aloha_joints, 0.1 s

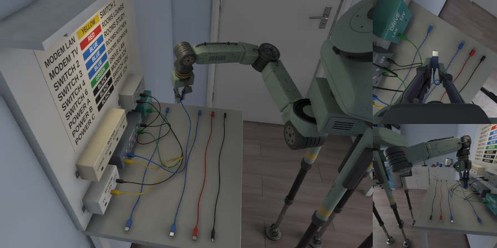R joints 70 109 -75 100 95 -101 92, 713 -195 190, 13 -24 -96, -87 -49 0, 14. Torso joints 607. Base. Camera 530 758 894, 12 -74 -67, -99 -16 0
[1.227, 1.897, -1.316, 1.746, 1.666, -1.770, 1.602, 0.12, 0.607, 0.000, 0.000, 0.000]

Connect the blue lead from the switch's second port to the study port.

[1.157, 1.933, -1.265, 1.717, 1.714, -1.790, 1.507, 0.00, 0.607, 0.000, 0.000, 0.000]
